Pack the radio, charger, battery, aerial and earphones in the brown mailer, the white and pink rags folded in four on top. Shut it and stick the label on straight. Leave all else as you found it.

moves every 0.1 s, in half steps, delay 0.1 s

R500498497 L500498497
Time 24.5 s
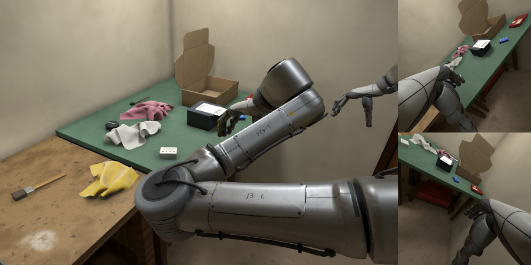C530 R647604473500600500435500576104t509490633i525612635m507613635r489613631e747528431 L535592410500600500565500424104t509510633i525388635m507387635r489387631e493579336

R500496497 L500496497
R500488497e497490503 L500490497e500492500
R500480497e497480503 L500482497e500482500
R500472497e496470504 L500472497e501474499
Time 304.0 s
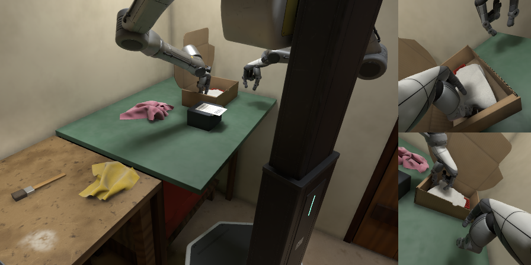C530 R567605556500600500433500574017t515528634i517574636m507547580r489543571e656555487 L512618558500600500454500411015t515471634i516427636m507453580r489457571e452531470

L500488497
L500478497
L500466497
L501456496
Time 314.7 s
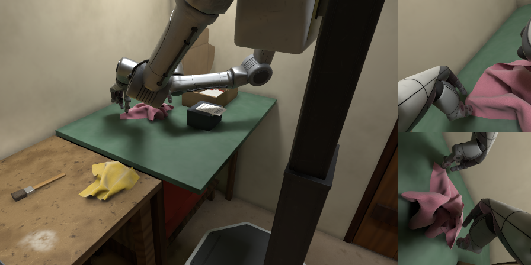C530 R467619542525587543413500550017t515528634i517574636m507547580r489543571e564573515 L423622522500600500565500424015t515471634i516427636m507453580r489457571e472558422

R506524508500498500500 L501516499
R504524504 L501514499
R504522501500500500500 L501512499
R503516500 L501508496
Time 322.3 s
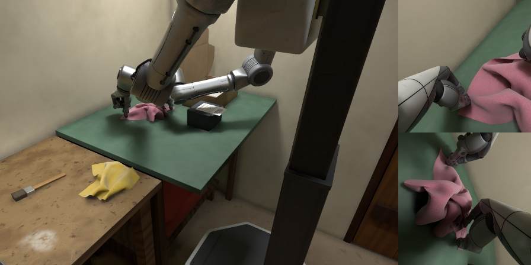C530 R467629544524587544413499549016t515528634i516573635m507547580r489543571e564573515 L423629522500600500565500424000t518455635i518445635m507452568r489453560e474557424

Lt504470486
Lt504470486
Rt500504500i500498500 Lt504470486
Rt501506500i500495500 Lt504470486
Lt504470486
Rt501505500i501495500 Lt504470486
Rt501505500i501494500 Lt504470486
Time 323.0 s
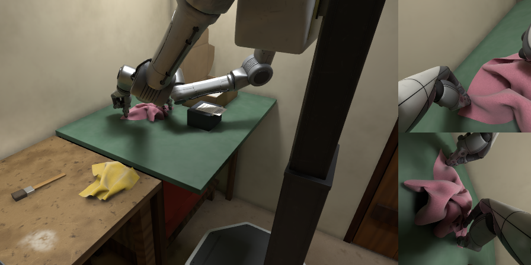C530 R467629544524587544413499549010t516533634i516571636m507547580r489543571e564573515 L423629522500600500565500424000t518455635i518445635m507452568r489453560e474557424

Ri501493500 Lt504470486
Rt501505500i501493500 Lt504470486
Rt501505500i501496499 Lt504470486
Rt501506500 Lt504470486
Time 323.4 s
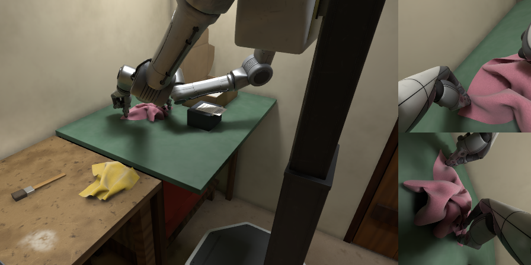C530 R467629544524587544413499549006t516536635i516569637m507547580r489543571e564573515 L423629522500600500565500424000t518455635i518445635m507452568r489453560e474557424

Rt501507500 Lt504470486
R504504499t501507499 Lt504470486
Rt501508499 Lt504470486
Rt502509499i500499500 Lt504470486
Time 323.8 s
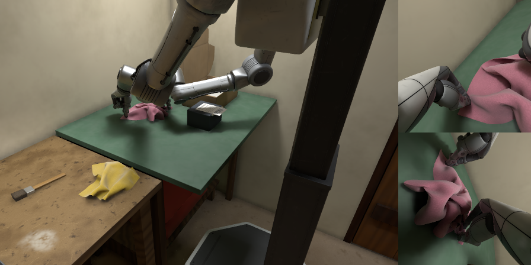C530 R467629544524587544413500549002t517539636i517567636m507547580r489543571e564573515 L423629522500600500565500424000t518455635i518445635m507452568r489453560e474557424

R501502499 Lt504470486
Rt502510498i500498499 Lt504470486
Rt502516494i502486496m500500499r500500498 Lt504470486
Rt503526489i504476491m500500496r500500497 Lt504470486
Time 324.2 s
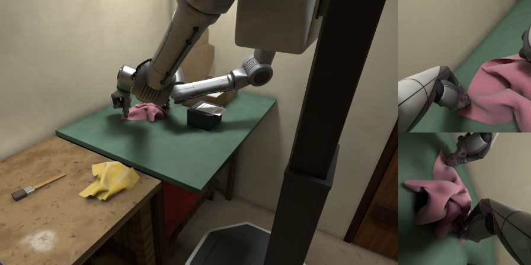C530 R467629544525587544413500549000t518545635i517566635m507547580r489543571e564573515 L423629522500600500565500424000t518455635i518445635m507452568r489453560e474557424

Rt503530485i505472488r500500497 Lt504470486
Rt503528487m500500497r500500497 Lt504470486
R501502499t503527487m500500497r500500497 Lt504470486
Rt503527487m500500497r500500497 Lt504470486
